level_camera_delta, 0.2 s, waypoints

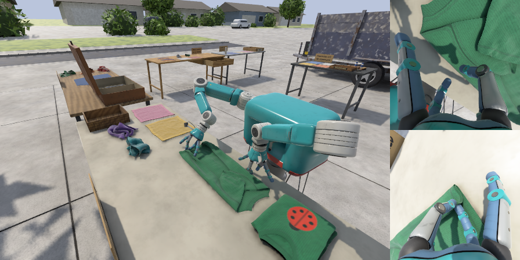R -45 609 879, -58 71 -41, 58 71 41, 0, tips 0 -5 125, 75 0 122, 0 8 124, -75 0 122. L 279 593 670, 0 100 0, -82 0 -58, 26, tips 0 20 123, 92 0 112, 0 -20 123, -93 0 111. Base. Camera 640, 0 49 87, 100 1 0

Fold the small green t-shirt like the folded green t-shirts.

R499500500500500500503t500492497i516500490m500504497r486500492 L500500500499500501499t500501500i504500496m500500500r497500497 B500500500
